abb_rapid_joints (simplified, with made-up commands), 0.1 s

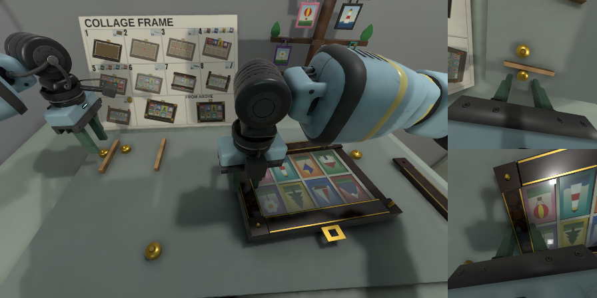R joints 133 28 -87 111 96 -92 80, 470 -80 48, 0 1 -100, 5 -100 -1, 31. L joints 132 39 -87 76 -88 96 -56, 634 277 56, 0 -1 -100, -100 6 0, 40. Torso joints 221. Base. Camera 252 -9 372, 71 -8 -70, -11 -99 0
T_ROB_R: MoveAbsJ [133.3,28.2,-87.5,111.2,96.0,-92.5,80.2], v10, fine, tool0;
T_ROB_R: g_MoveTo 31.4;
T_ROB_L: MoveAbsJ [132.2,39.1,-86.8,76.2,-87.9,96.2,-56.3], v10, fine, tool0;
T_ROB_L: g_MoveTo 40.3;
Set_torso [220.8];
Set_base [0.0,0.0,0.0];

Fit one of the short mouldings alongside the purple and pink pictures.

T_ROB_R: g_MoveTo 42.8;
